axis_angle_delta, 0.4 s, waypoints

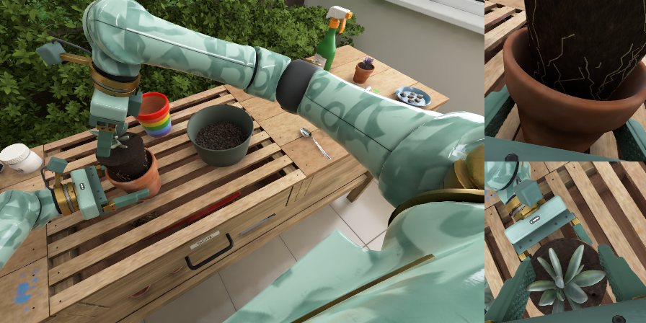R 557 3 188, 18 47 -87, 93 -36 0, 67. L 546 2 47, 0 -96 -29, -100 0 -1, 92. Camera 155 -43 499, 50 -35 -79, -58 -82 0

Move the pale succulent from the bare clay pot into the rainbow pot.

right position: 1.5 -0.9 5.2; rotation: -0.01 0.05 -1.00 2.8; gripper: 6.1
left position: 0.0 0.0 0.0; gripper: 8.6
